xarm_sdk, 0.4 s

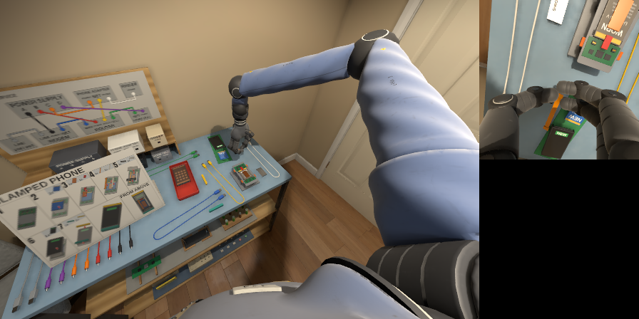R 796 -201 78, -1 0 -100, -51 86 0, 0, tips 0 -12 159, 15 5 158, -15 12 160. Base. Head -15 45. Camera 136 -26 696, 68 -17 -71, -25 -97 0
arm.set_servo_cartesian([796.5, -200.8, 78.1, 179.9, -0.6, -149.6])
arm.set_gripper_position(0)
arm.move_thumb(0.0, -12.5, 159.5)
arm.move_index(15.2, 5.3, 158.3)
arm.move_middle(-15.2, 12.5, 160.4)
base.move(0.0, 0.0, 0.0)
head.move(-14.5, 45.2)

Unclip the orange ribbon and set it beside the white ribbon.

arm.set_servo_cartesian([895.9, -208.0, 77.7, 180.4, -0.1, -148.7])
arm.move_thumb(0.0, -8.0, 156.8)
arm.move_index(15.2, 5.5, 158.5)
arm.move_middle(-15.2, 5.7, 157.0)
